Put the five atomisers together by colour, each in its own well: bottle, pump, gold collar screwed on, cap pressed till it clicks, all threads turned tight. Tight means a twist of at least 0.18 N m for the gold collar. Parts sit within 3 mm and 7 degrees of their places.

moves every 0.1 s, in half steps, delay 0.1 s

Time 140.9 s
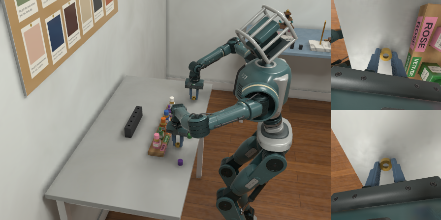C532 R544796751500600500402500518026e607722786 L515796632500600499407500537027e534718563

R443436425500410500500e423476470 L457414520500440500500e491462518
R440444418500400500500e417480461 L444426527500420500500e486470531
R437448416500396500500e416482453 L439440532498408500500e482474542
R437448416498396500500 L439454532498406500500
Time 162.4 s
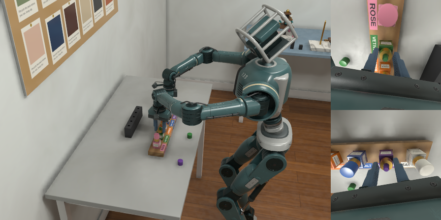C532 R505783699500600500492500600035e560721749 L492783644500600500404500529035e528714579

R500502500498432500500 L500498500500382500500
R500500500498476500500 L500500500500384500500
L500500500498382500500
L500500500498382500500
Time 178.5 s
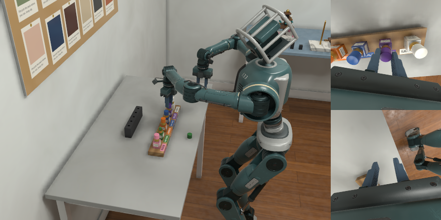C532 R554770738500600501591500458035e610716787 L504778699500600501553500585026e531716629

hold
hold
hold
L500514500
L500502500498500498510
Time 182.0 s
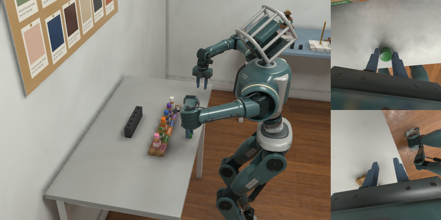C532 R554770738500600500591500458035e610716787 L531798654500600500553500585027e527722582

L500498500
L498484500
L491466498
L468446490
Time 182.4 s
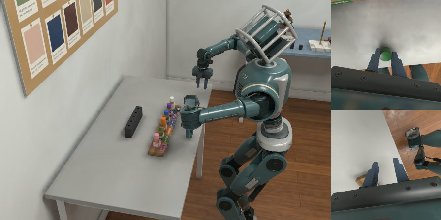C532 R554770738500600500591500458035e610716787 L531797654500600500553500585026e527721582

L440432485
L421432480
L412438476e505464485
L407440473e504464491
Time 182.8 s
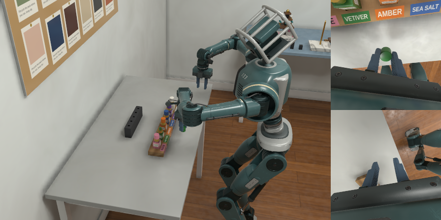C532 R554770738500600500591500458035e610716787 L520784651500600500553500585026e528714578

L405442473
L410454476
L419470479
L444494486
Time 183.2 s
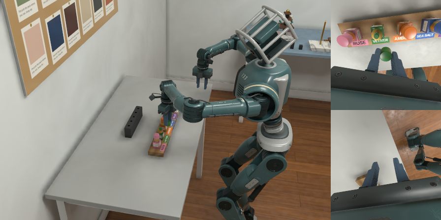C532 R554770738500600500591500458035e610717787 L500771646500600500553500585026e529708577

L477514494
L495516497
hold
hold
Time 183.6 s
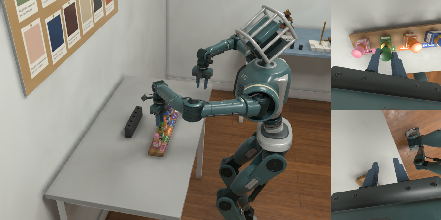C532 R554770738500600500591500458035e610717787 L492772644500600500553500585026e528709579

L500500502
L500502502
L498510502
L498520502
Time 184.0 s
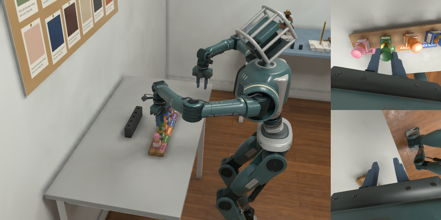C532 R554770738500600500591500458035e610717787 L492773644500600500553500585026e528709579

L498526500
L498526500
L500524500
L500520500
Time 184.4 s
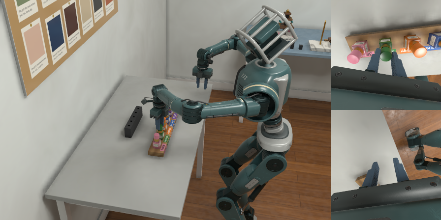C532 R554770738500600500591500458035e610717787 L492778644500600500553500585026e528712579

L500522500
L500528500
hold
hold
L500514500
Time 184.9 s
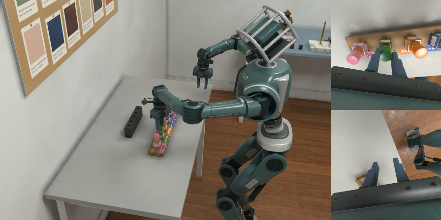C532 R554770738500600501591500458035e610717787 L492778644499600500553501585026e528712579

L500502500500500498510
L500500500
L500498500
hold
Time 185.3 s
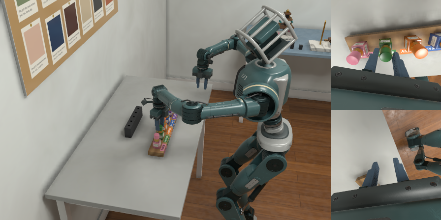C532 R554770738500600500591500458035e610717787 L492778644500600500553500585036e528713579

R500498500498500500525 L500494500500500500524
R500486500 L500480500
R500470500e500484502 L500456500
R500446500 L500422500
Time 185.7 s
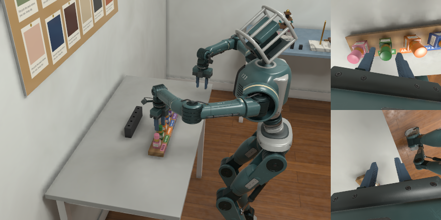C532 R554769738500600500591500458045e611717787 L492776644500600500553500585054e528712579

R500432500 L500402500
R500440500 L500416500
R498460500 L500442500
R498482500 L500472500
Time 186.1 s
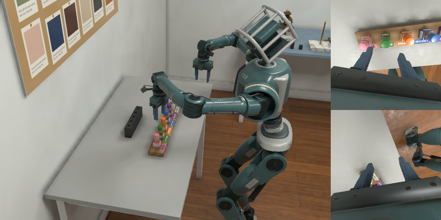C532 R554756738500600500591500458060e610712787 L492758644500600500553500585060e529704579

R500494500
hold
hold
hold
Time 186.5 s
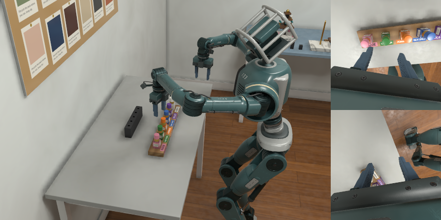C532 R554754738500600500591500458060e610711787 L492754644500600500553500585060e529702579

hold
hold
hold
hold
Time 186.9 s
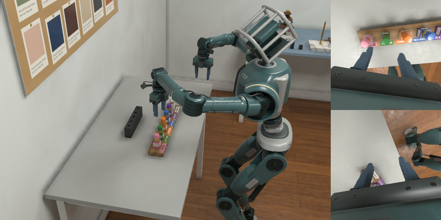C532 R554754738500600500591500458060e610711787 L492755644500600500553500585060e529702579

hold
hold
hold
hold
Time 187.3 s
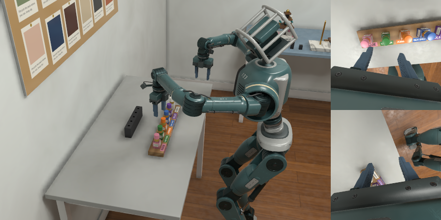C532 R554754738500600500591500458060e610711787 L492755644500600500553500585060e529702579

done
